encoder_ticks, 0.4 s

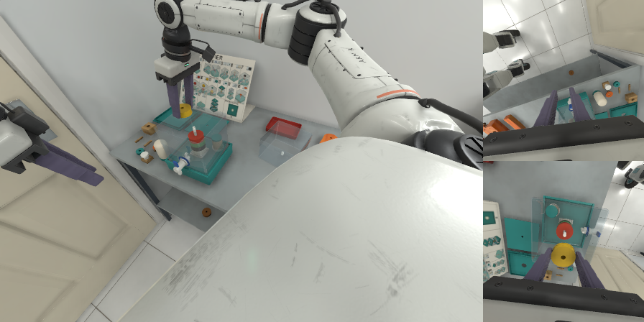R joints 104 45 -99 71 97 -82 9, 606 -316 251, 20 7 -98, -29 96 1, 56. L joints 83 10 -63 72 83 -99 -29, 526 -13 260, 0 -26 -97, 100 3 0, 30. Torso joints 383. Base. Head -49 49. Camera 122 -59 569, 44 -50 -75, -75 -66 0
3227,2559,926,2858,3154,1111,2154,56,2996,2164,1335,2869,2989,916,1722,30,383,0,0,2048,1494,2601

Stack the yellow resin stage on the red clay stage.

3223,2570,925,2875,3149,1119,2159,51,2996,2164,1335,2869,2989,916,1722,30,383,0,0,2048,1494,2601
